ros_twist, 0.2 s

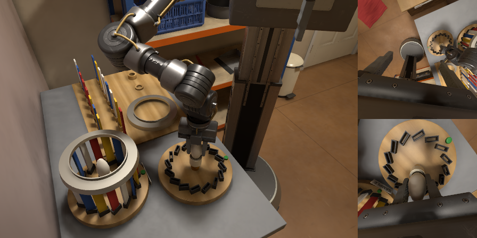R 413 -241 119, 0 0 -100, 5 100 0, 36. L 458 -1 546, 0 0 -100, 0 -100 0, 110. Base. Camera 954 -221 759, -72 -10 -68, -14 99 0

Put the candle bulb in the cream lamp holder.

right_twist: {linear: {x: 0.000, y: 0.000, z: 0.000}, angular: {x: 0.00, y: -0.01, z: -0.03}}
right_gripper: {position: 0.047}
left_twist: {linear: {x: 0.000, y: 0.000, z: 0.000}, angular: {x: 0.00, y: 0.00, z: 0.00}}
left_gripper: {position: 0.110}
cmd_vel: {linear: {x: 0.000, y: 0.000}, angular: {z: 0.00}}
